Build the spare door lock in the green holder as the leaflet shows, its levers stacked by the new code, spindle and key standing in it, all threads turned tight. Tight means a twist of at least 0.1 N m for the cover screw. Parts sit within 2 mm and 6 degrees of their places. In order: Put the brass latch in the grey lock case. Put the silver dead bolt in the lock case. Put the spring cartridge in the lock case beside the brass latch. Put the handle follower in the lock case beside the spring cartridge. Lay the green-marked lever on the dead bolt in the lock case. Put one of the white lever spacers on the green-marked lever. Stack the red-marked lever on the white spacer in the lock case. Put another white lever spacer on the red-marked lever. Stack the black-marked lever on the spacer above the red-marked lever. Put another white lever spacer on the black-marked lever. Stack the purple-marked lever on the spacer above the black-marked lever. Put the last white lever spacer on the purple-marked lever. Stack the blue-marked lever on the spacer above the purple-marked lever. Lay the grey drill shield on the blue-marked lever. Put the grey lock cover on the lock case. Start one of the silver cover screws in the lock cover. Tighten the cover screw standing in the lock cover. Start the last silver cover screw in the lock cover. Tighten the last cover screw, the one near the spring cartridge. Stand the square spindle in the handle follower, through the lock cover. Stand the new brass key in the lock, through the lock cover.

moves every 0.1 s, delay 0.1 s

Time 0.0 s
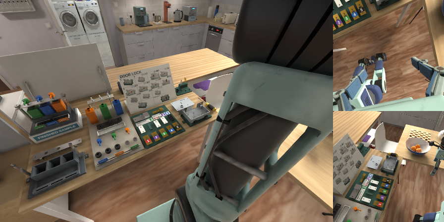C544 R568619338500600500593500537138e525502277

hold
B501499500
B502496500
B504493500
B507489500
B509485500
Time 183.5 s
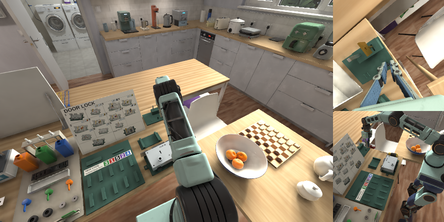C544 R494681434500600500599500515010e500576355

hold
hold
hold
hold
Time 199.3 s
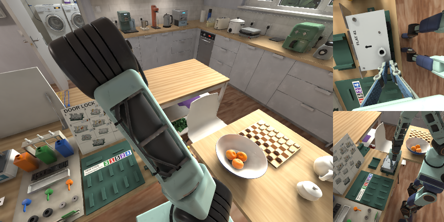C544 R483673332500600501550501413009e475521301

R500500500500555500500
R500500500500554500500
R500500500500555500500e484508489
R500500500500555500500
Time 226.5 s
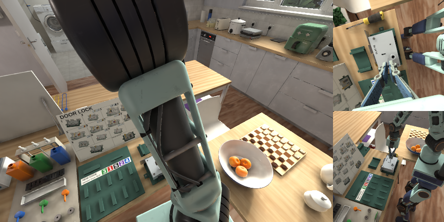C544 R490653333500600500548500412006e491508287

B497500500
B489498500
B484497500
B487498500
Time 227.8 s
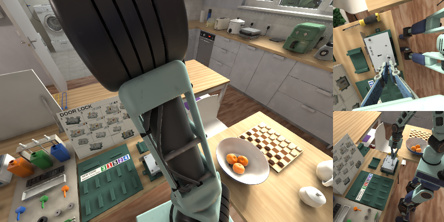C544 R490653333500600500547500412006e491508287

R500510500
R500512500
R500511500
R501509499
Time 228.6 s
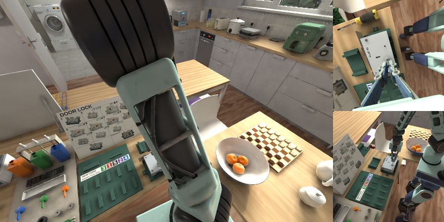C544 R490660333499600501547501412006e488511293

hold
R500505500
R500511500500499500500
R499514501
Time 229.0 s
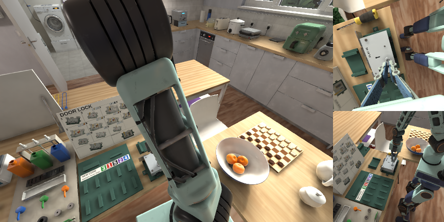C544 R490661333499600501547502412006e488512294

R499513500
R500509500
R500505500
R500503500
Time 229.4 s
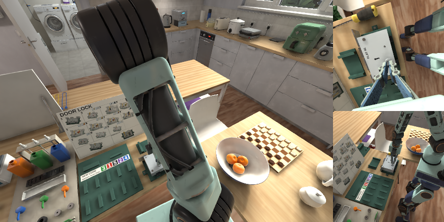C544 R490666333500600501548501412006e486515300

R500501500
hold
hold
R500501500500499500510
R500501500500499500508
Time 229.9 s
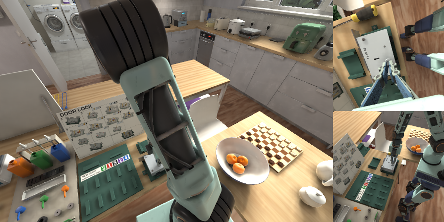C544 R490666333499600501547502412006e487515301

hold
hold
R500495500
R500488500
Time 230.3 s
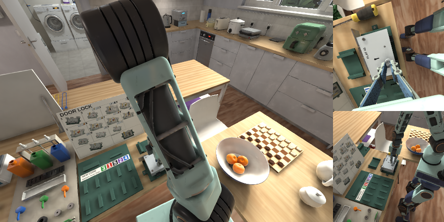C544 R490667333499600501548502412015e487515301

R499481504500499500503
R499477513500495500500
R499481527500489499500
R498491541500484499500
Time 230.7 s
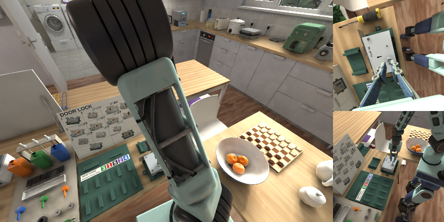C544 R490659335499600501551502414018e489511294

R497499550500480500500
R497501553500479500500
R497501553501479500500
R496501552501478500500
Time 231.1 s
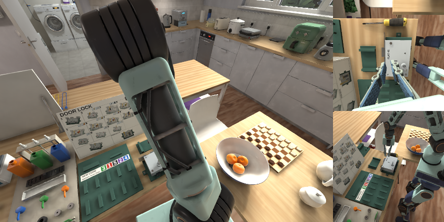C544 R489657355500600501572501431018e487516303

R496501553501478500500e497518529
R497500553501479500500e498519528
R496500552501479501500e502520529
R497501553501479501500
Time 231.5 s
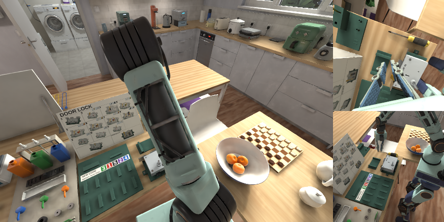C544 R488657378500600501591501458018e485524316

R497501552502479500500
R497500552502479500500
R497500553502479501500
R497501552501479501500
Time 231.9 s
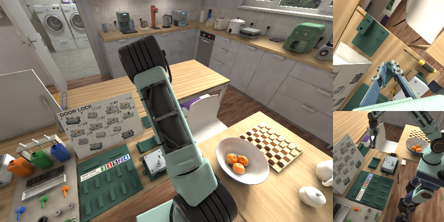C544 R487657401500600502599501489018e487535330

R497500552501479500500
R497500550502480500500
R497500547502481501500
R498500542502484501500
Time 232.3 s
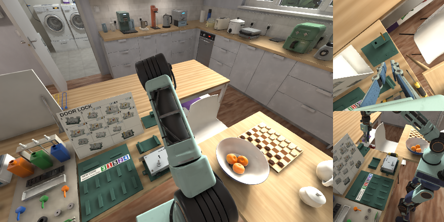C544 R486657423499600502598500521018e492550343

R498502534502487500500
R498505525502490501500
R499507517501494501500
R500507509
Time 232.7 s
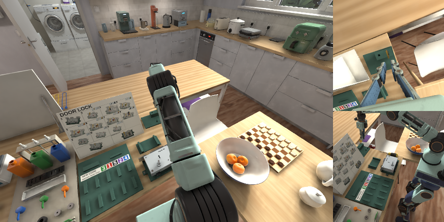C544 R485658437499600503591500541018e497566351

R499505503501499500500
R499502500
hold
hold
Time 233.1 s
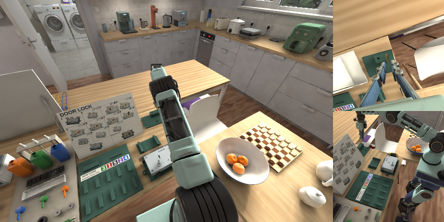C544 R485660440498600503590500543018e498571353

hold
B503500500
B509501500
B514501500
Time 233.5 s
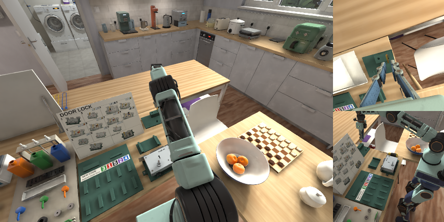C544 R485660440498600503590500543018e497570353

B510501500
hold
hold
hold
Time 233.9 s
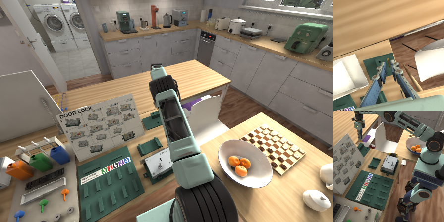C544 R485660440498600503590500543018e497571353

hold
hold
hold
R500505500500500499496
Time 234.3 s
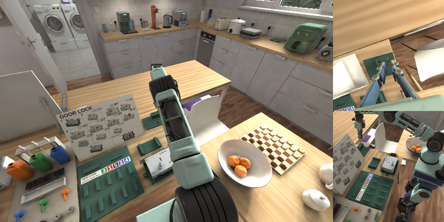C544 R485660440498600503590500543018e497570353

R500511500
R500513500
R500512501
R500509500
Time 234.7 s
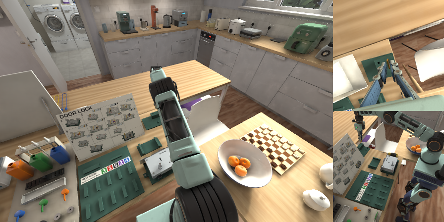C544 R485664440499600503590499543014e497573353

R500507500
hold
R500501500
R500500500500500500486
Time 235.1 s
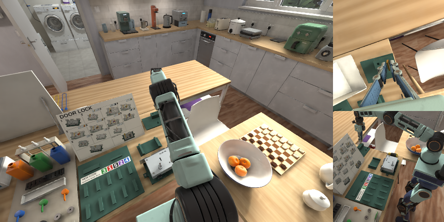C544 R485667440499600503590499543014e497575354

hold
hold
hold
hold
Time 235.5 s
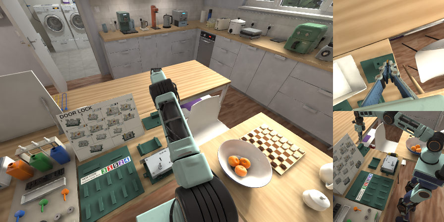C544 R485667440499600503590499543003e497575354

hold
hold
hold
R500492500
R500483500
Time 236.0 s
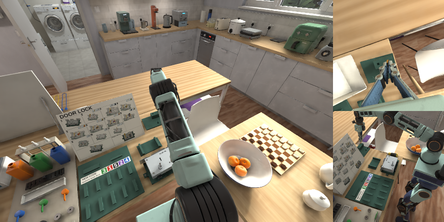C544 R485667440499600503590499543003e497575354

R500474499
R500470497
R501469489500499500500
R501473478
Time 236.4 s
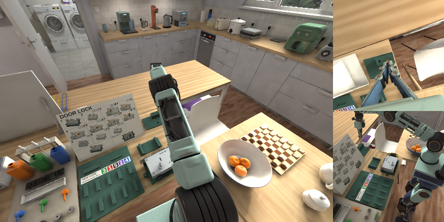C544 R485657439499600503590499543003e497568352

R501483464
R502493452499499499500
R504499447
R505500447498499499500
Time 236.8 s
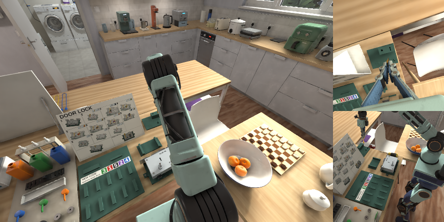C544 R486649425499600504590499544003e495546342

R504500447
R504500446
R504500446498499499500
R504500447e500475471
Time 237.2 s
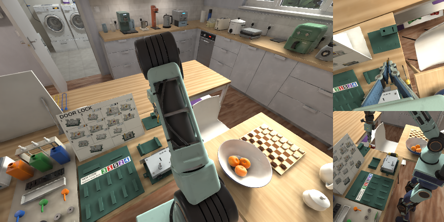C544 R487649402499600503589499545003e495529328

R504500448e501478472
R504500448498499500500e504479472
R505499447
R504499447
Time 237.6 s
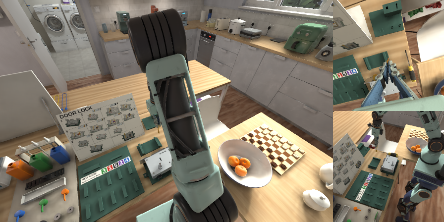C544 R489649379499600502589499546003e496519315

R504499449498499499500
R504500450
R503500457
R503500463
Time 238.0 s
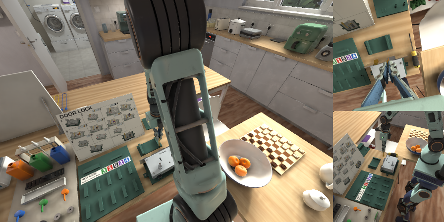C544 R491649356500600501588500547003e500511302

R502503472
R502506480
R501507488
R500507495499499500500
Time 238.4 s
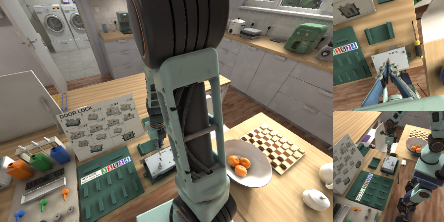C544 R491651343500600501588500547003e502508296

hold
hold
hold
R500500500
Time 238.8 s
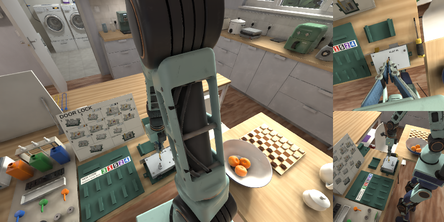C544 R491653342500600500588500548003e501508297

hold
R501502500
R501503500501500500500
R501507500
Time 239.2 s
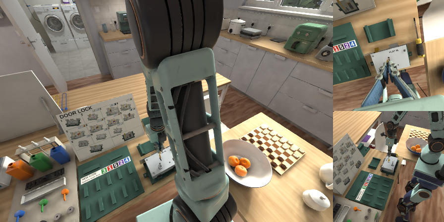C544 R492653342500600500588500548003e501508298

R500511500
R500514500
R500515500
R500514500
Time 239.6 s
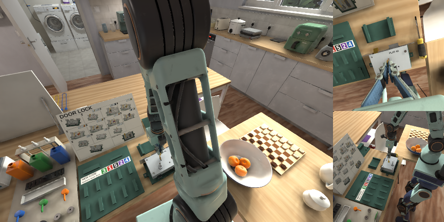C544 R492658342500600500588500548003e500510301

R500513500
R500510500
R500506500
R500504500
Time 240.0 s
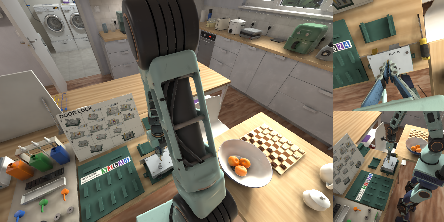C544 R492663342500600501588500548003e498513306

R500504500498500499500
R500503503496500500500
R500502505494500501500
hold
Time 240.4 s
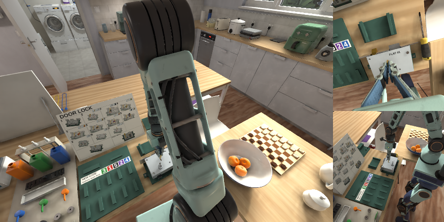C544 R492664343500600496588502548003e497515309

hold
R500502501500500500500
hold
R500502501500500500510
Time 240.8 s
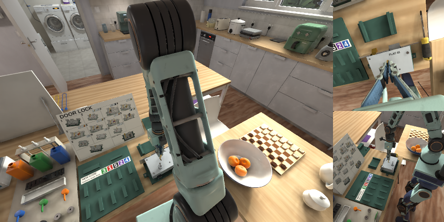C544 R492664343499600494588503548003e498515311

R500502501500500500506
hold
hold
R500498500
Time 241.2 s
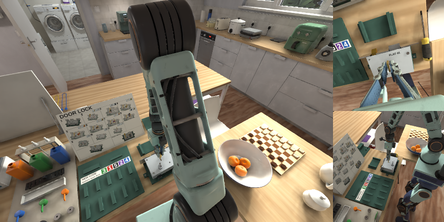C544 R492665343499600494588503548012e498516311

R500492500
R500485500500500500528
R500478500
R500474500
